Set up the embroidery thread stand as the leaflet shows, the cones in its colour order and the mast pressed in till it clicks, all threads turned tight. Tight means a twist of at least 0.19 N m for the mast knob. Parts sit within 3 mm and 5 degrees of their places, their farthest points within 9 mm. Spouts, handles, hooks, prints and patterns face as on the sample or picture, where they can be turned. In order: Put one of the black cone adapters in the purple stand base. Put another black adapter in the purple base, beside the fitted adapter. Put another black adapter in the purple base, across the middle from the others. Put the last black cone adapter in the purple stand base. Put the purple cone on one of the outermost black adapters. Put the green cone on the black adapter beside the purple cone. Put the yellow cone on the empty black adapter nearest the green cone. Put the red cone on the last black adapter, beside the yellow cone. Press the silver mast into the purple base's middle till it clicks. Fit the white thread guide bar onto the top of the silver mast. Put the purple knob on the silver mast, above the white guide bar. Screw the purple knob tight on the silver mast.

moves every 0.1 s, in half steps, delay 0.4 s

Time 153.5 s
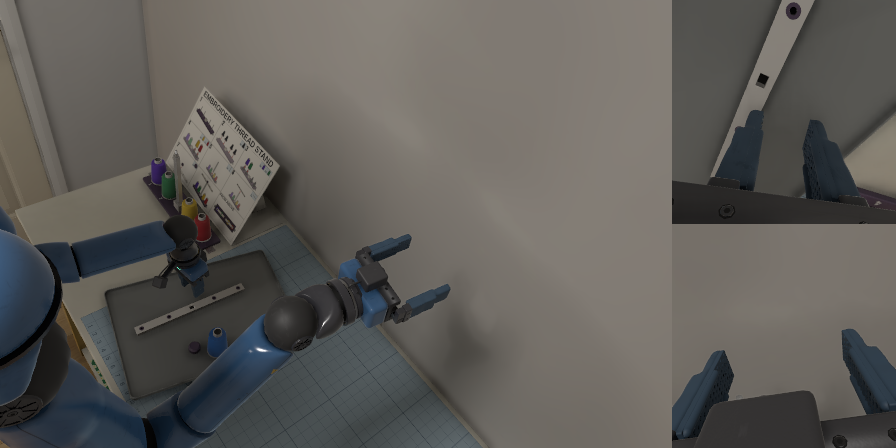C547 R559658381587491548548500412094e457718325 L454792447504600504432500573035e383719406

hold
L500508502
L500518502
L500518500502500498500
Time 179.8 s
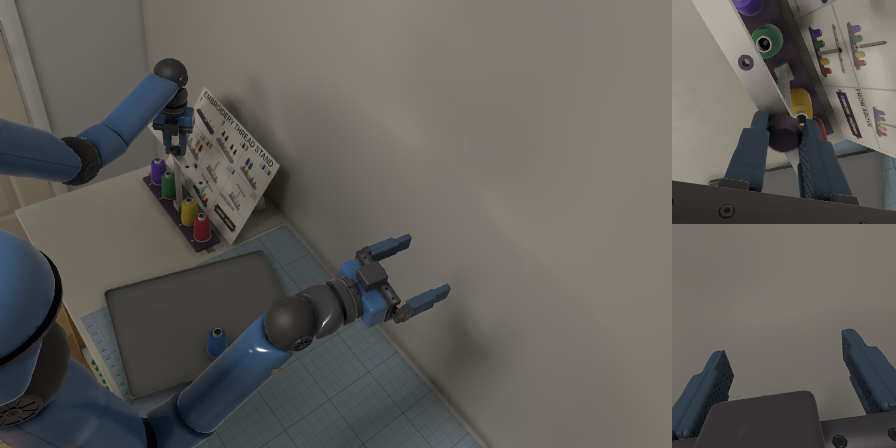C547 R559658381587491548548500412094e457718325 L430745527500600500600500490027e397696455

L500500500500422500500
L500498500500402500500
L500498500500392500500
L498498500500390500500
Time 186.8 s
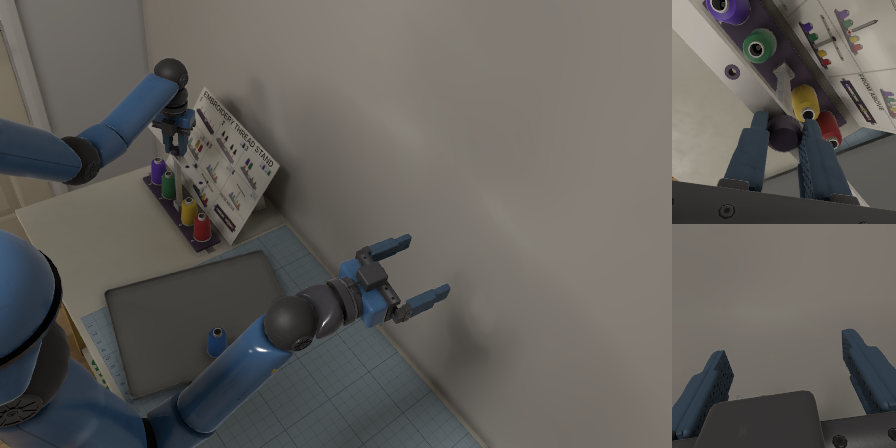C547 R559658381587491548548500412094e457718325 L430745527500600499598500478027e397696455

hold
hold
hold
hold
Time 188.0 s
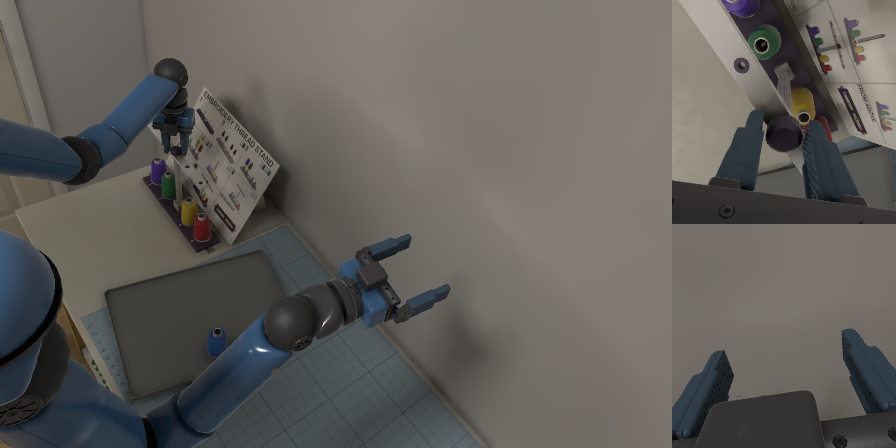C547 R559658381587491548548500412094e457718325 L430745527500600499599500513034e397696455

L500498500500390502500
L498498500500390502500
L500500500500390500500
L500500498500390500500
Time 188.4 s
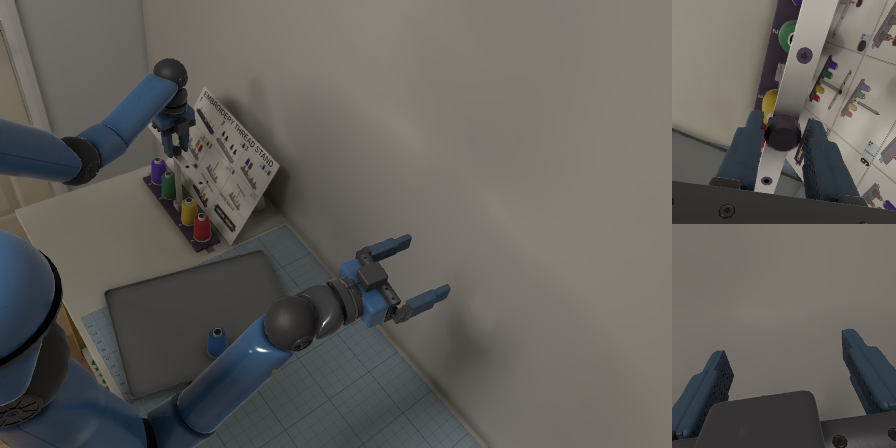C547 R559658381587491548548500412094e457718325 L430745527501600500558500581034e397696455

L500498498500392500500
L500498500500392502500
L498500500500390502500
L500500500500390500500
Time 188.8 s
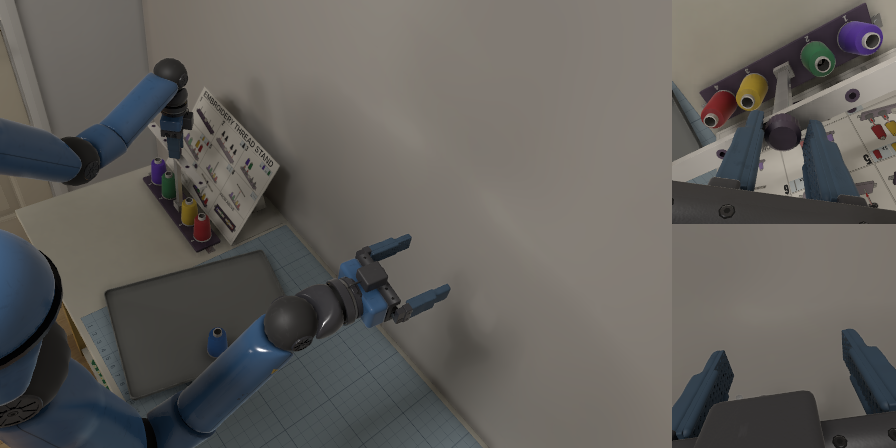C547 R559658381587491548548500412094e457718325 L430745527500600500478500598034e397696455

L500500500500390500500
L500498500500390500500
L498498500500390500500
L498500500500392500500
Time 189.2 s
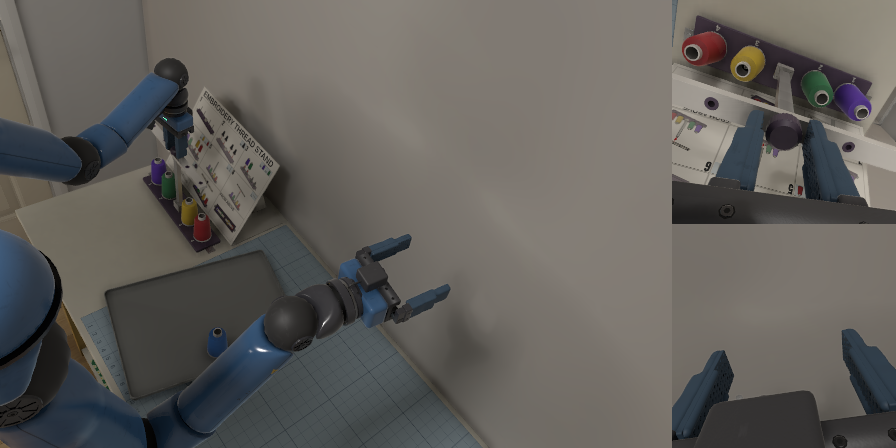C547 R559658381587491548548500412094e457718325 L430745527499600500419500559034e397696455

L500500500500392500500
L500500498500390500500
L500498500500390500500
L500498500500390500500
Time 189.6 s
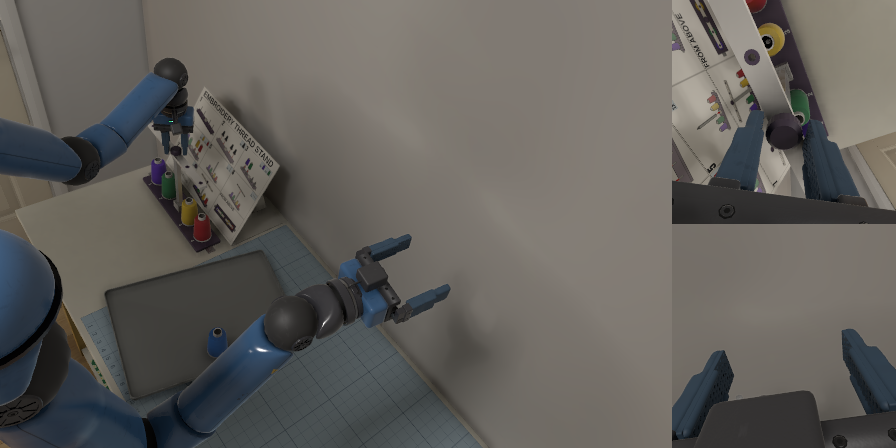C547 R559658381587491548548500412094e457718325 L430745527500600499405500470034e397696455

L500498500500392502500
L500500498500392502500
L500500500500390500500
L500500500500390500500
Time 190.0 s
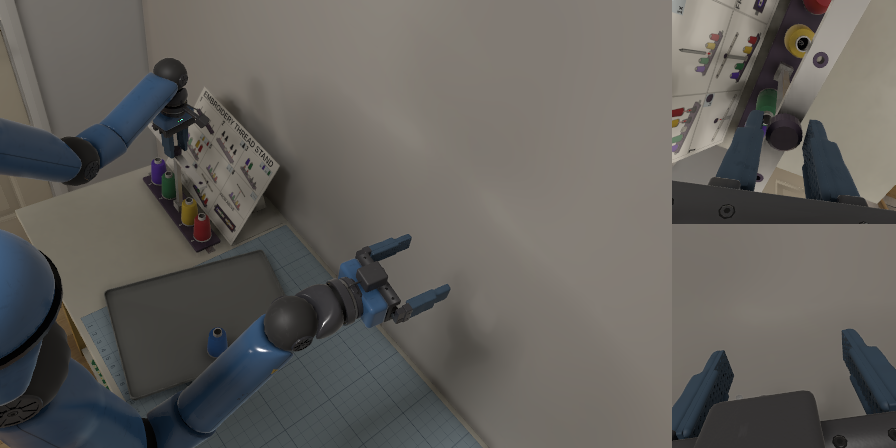C547 R559658381587491548548500412094e457718325 L430745527500600500458500409034e397696455

L500498500500394500500
L500498500500412500500
L498500500500434500484
L498500500500462500500
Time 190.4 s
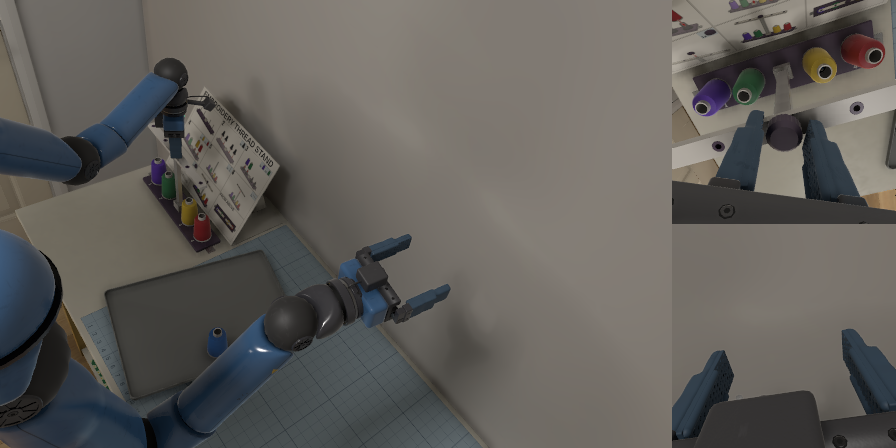C547 R559658381587491548548500412094e457718325 L430745527500600499529499404034e397696455

L500498500500484500500
hold
hold
L500500500500500500500
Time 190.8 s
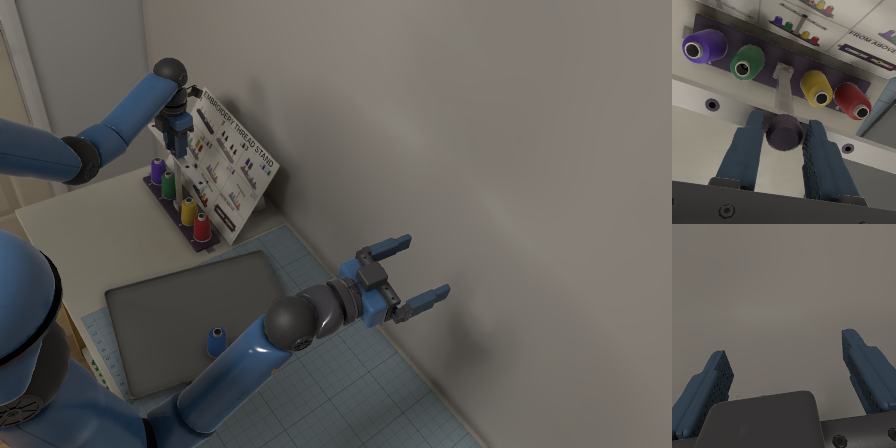C547 R559658381587491548548500412094e457718325 L430745527501600499577499437034e397696455

hold
hold
hold
hold
L500500500500524500500
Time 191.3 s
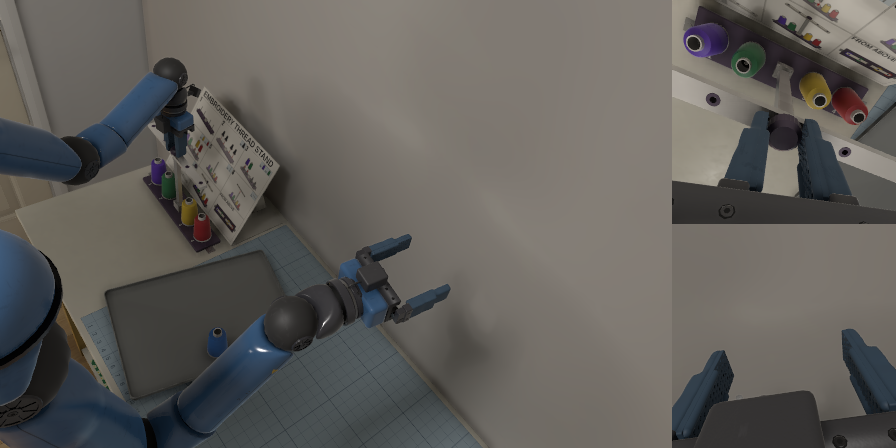C547 R559658381587491548548500412094e457718325 L430745527500600499580499440027e397696455

L500500500500554500500
L500500500500580500500
L500500500502598500500
L500500500502608498500
L500500500500610498500
L500500500500610498500
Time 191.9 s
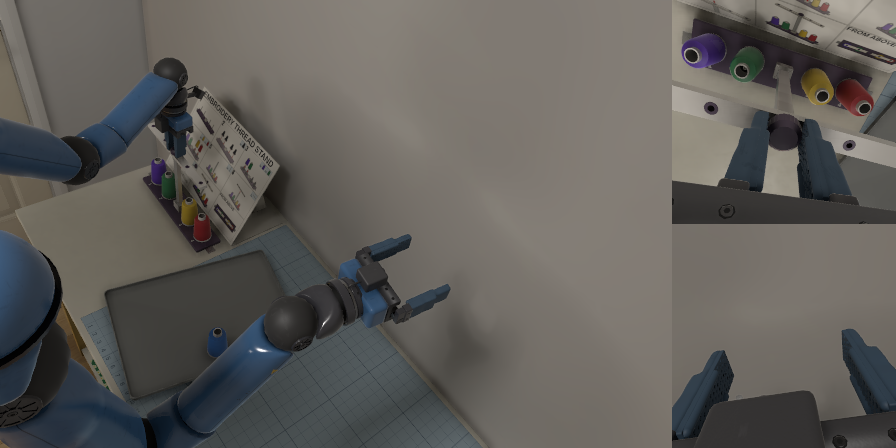C547 R559658381587491548548500412094e457718325 L430745527500600499560499420027e397695455

L500500500500610498500
L500500500500610498500
L500500500500610498500
L500500500500610498500
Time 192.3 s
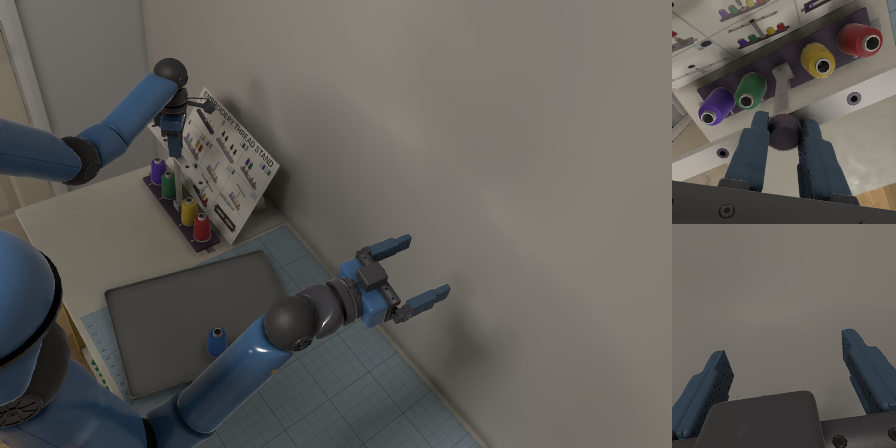C547 R559658381587491548548500412094e457718325 L430745527500600499484499401027e397696455

L500500500500610498500
L500500500500610498500
L500500500500610498500
L500500500500610498500
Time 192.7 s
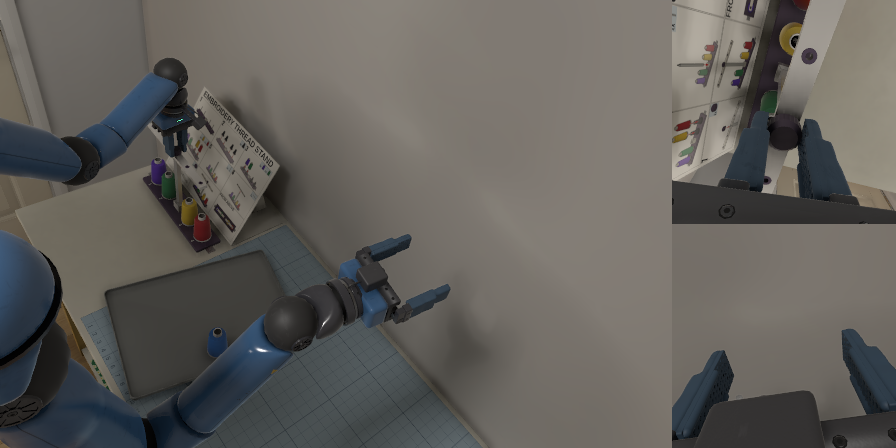C547 R559658381587491548548500412094e457718325 L430745527500600499416500445027e397696455

L500500500500610498500
L500500500500610498500
L500500500498610498500
L500500500498612498500
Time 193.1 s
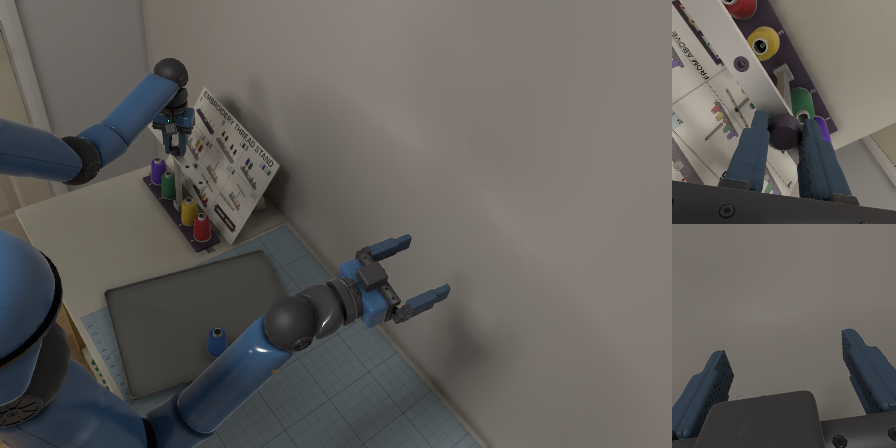C547 R559658381587491548548500412094e457718325 L430745527500600499401500515027e397696455

L500500500498610498500
L500500500498610498500
L500500500498610498500
L500500500498610498500
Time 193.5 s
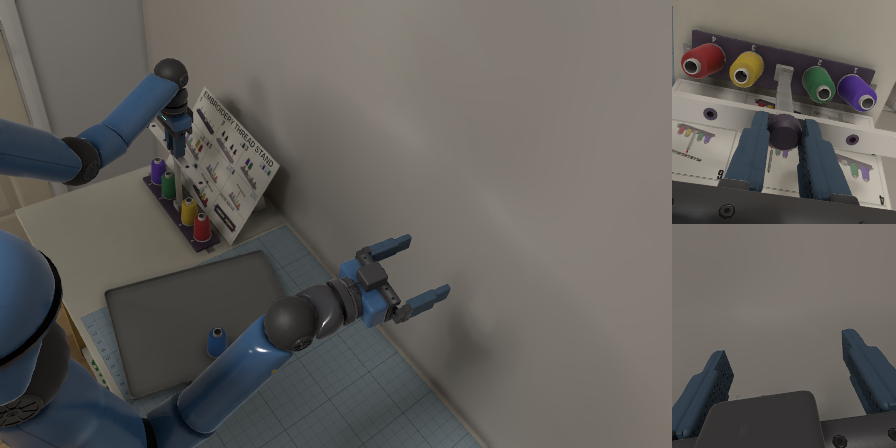C547 R559658381587491548548500412094e457718325 L430745527499600500453500589027e397696455

L500500500498610498500
L500500500500610500500
L500500500500610500500
L500500500500610500500
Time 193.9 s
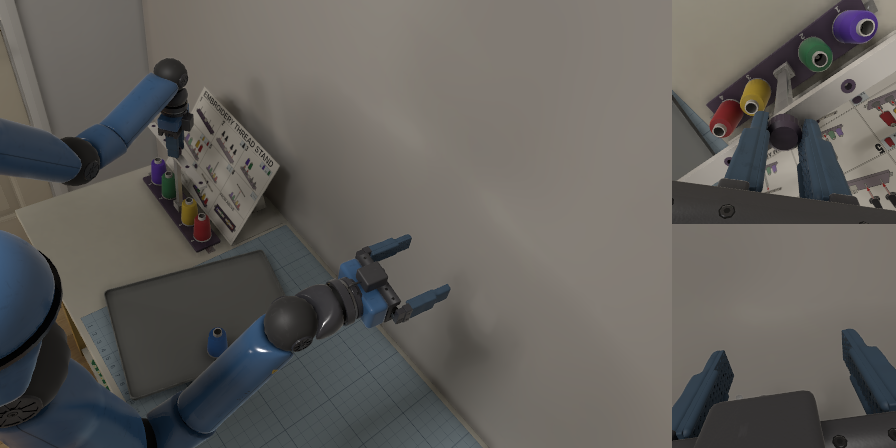C547 R559658381587491548548500412094e457718325 L430745527500600500524500597027e397696455

L500500500500604500500
L500500500500572500500
L500500500500538498500
L500500500500522498500
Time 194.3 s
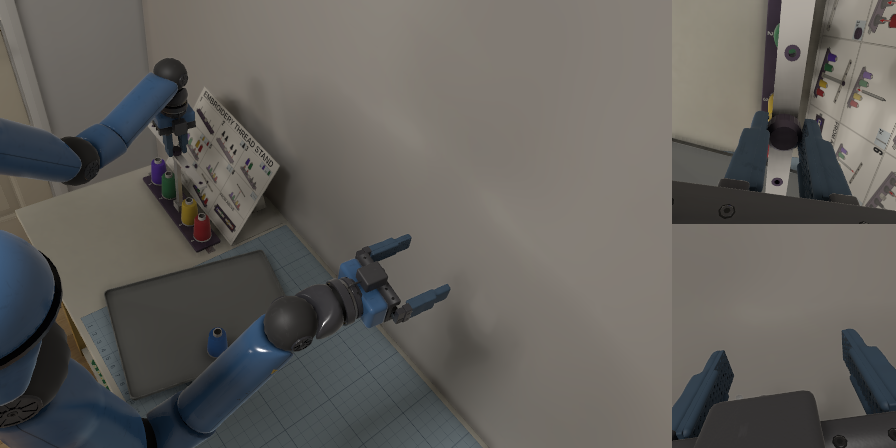C547 R559658381587491548548500412094e457718325 L430745527500600499588500547027e397696455

L500500500500520500500
L500500500500520500500
L500500500500518498500
L500500500500510498500
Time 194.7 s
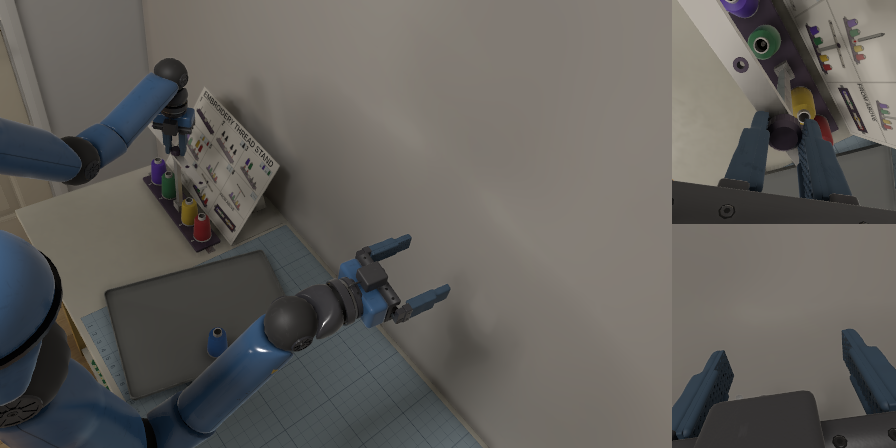C547 R559658381587491548548500412094e457718325 L430745527500600499600500494027e397696455

hold
hold
L500500500500500500510
L500500500500500500507
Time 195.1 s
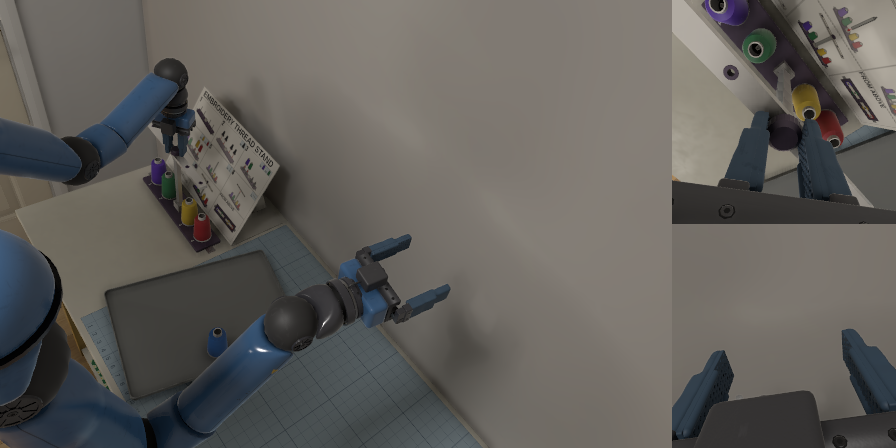C547 R559658381587491548548500412094e457718325 L430745527500600500598500478027e397696455

hold
hold
L500500500500486498500
L500498500500462500500
L500498500500436500500
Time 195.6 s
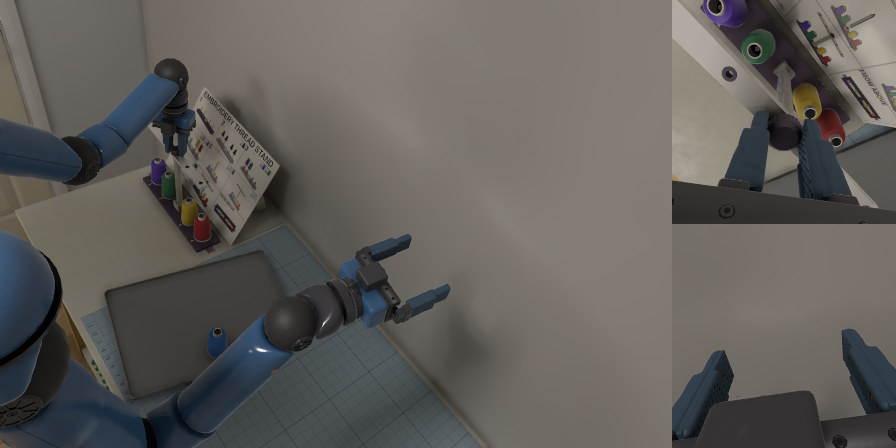C547 R559658381587491548548500412094e457718325 L430745527500600499597500478037e397696455

L500498498500410500500
L498500498500396500500
L500500500500392502500
L500500500500390502500
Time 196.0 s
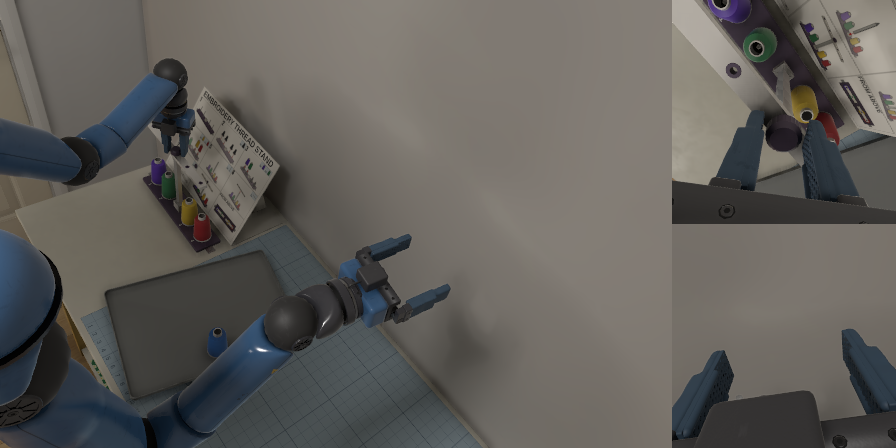C547 R559658381587491548548500412094e457718325 L430745527500600499600500491034e397696455

L500498500500390500500
L500498500500392500500
L500498500500392500500
L500500500500390500500
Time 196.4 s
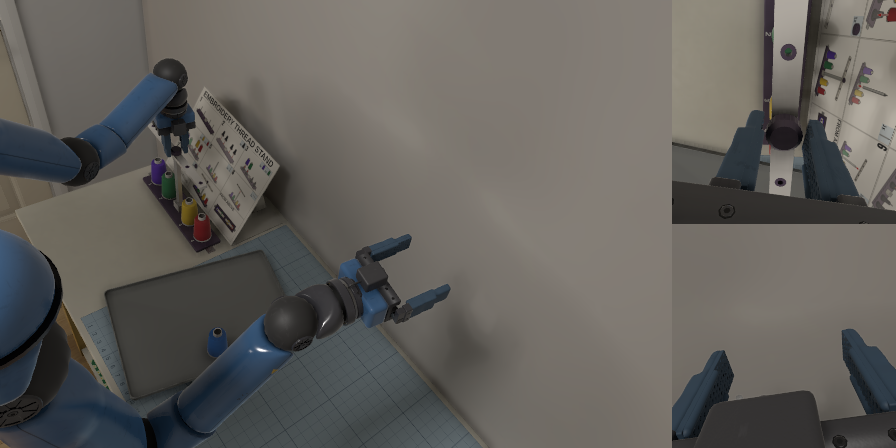C547 R559658381587491548548500412094e457718325 L430745527500600500580500560034e397696455

L498500500500390500500
L498498500500390502500
L500498500500392502500
L500500500500392500500
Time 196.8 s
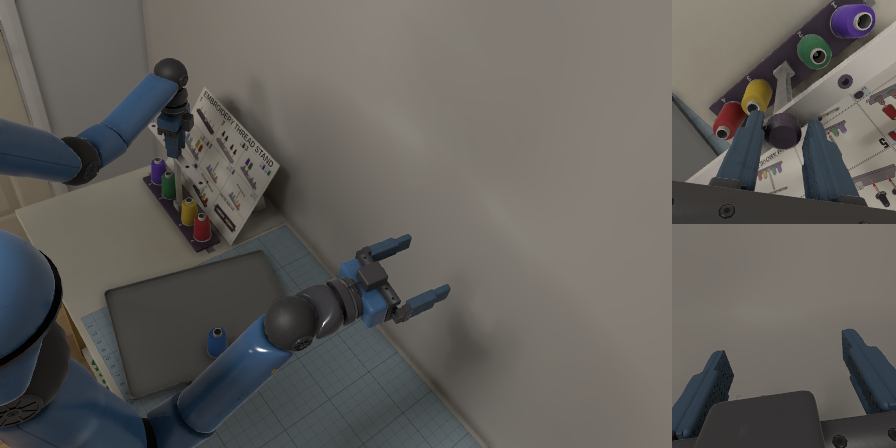C547 R559658381587491548548500412094e457718325 L430745527500600500510500600034e397696455

L500500498500390500500
L500500498500390500500
L500498500500390500500
L500498500500390500500
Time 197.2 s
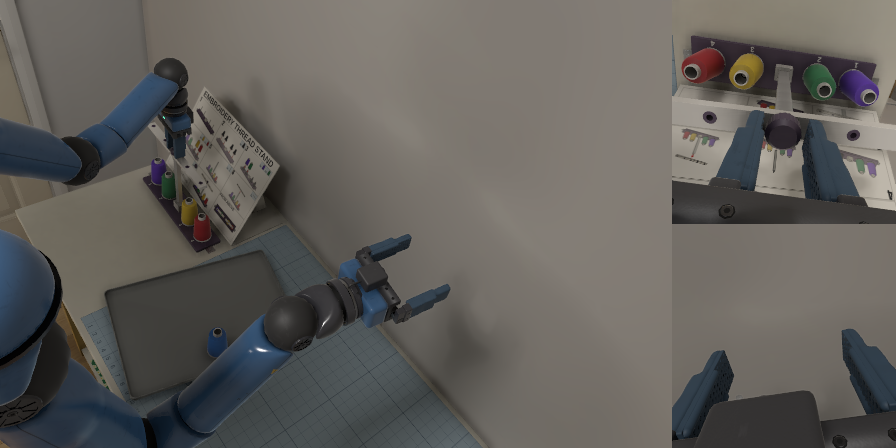C547 R559658381587491548548500412094e457718325 L430745527500600500426500567034e397696455

L500498500500390500500
L500500500500392500500
L498500500500392500500
L498500500500390500500
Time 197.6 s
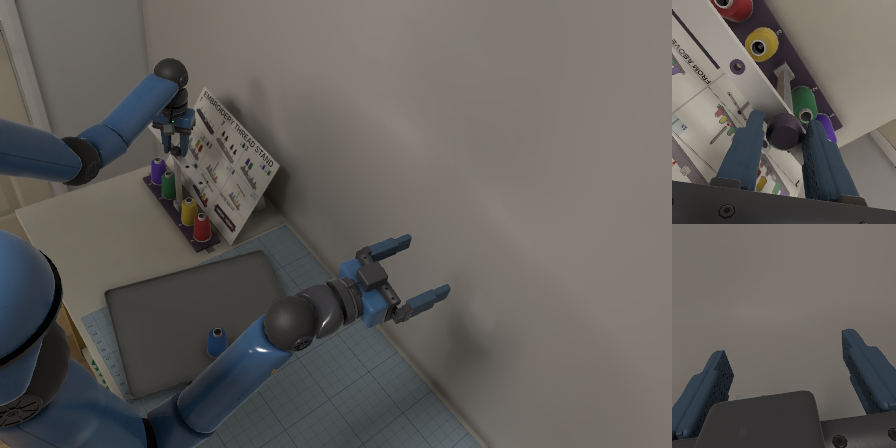C547 R559658381587491548548500412094e457718325 L430745527500600500400500490034e397696455

L500498500500390500500
L500498500500392500500
L500498500500390502500
L500500500500390502500
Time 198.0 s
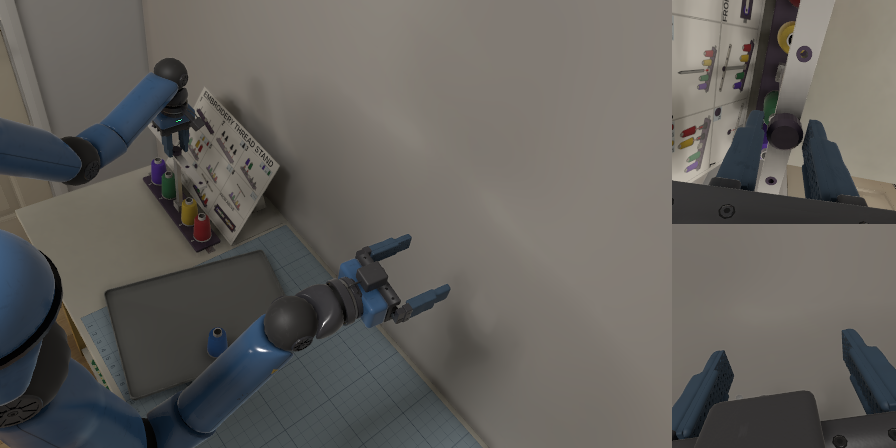C547 R559658381587491548548500412094e457718325 L430745527500600500432500427034e397696455

L500500500500390500500
L500500498500402500500
L500498498500422500500
L500498500500448500485
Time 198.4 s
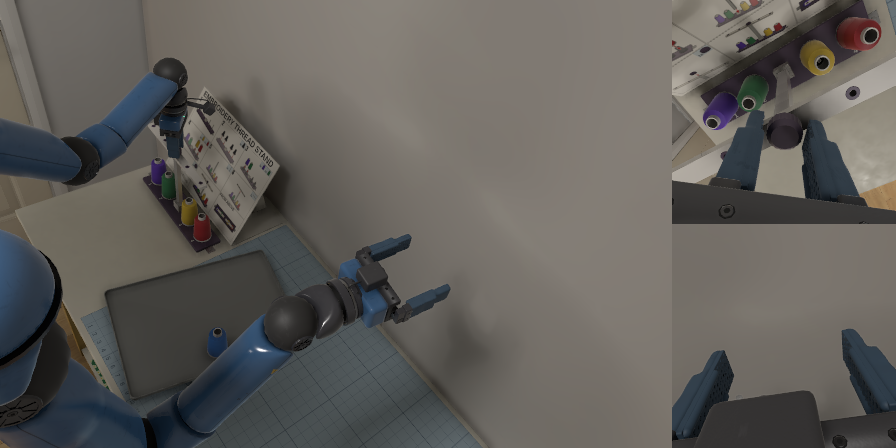C547 R559658381587491548548500412094e457718325 L430745527500600499508499400034e397696455

L498500500500474500500
hold
L500500500500498500500
hold
